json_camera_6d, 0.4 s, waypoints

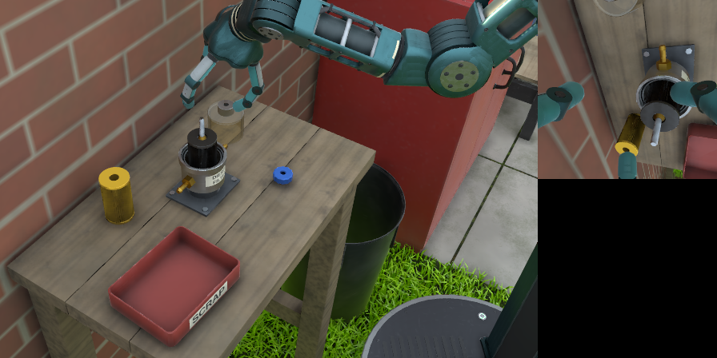R -97 -149 1108, -39 61 69, 29 79 -54, 85, tips 0 -51 152, 44 25 152, -44 25 152. Camera 1676, 5 -72 -70
{"arm": {"position": [-0.097, -0.149, 1.108], "rotation": [0.875, 0.011, 0.483, 0.287, 0.793, -0.538], "gripper": 0.085, "thumb": [0.000, -0.051, 0.152], "index": [0.044, 0.025, 0.152], "middle": [-0.044, 0.025, 0.152]}}

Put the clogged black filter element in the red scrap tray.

{"arm": {"position": [-0.109, -0.112, 1.077], "rotation": [0.847, -0.033, 0.531, 0.357, 0.775, -0.522], "gripper": 0.085, "thumb": [0.000, -0.051, 0.152], "index": [0.044, 0.026, 0.152], "middle": [-0.045, 0.026, 0.152]}}
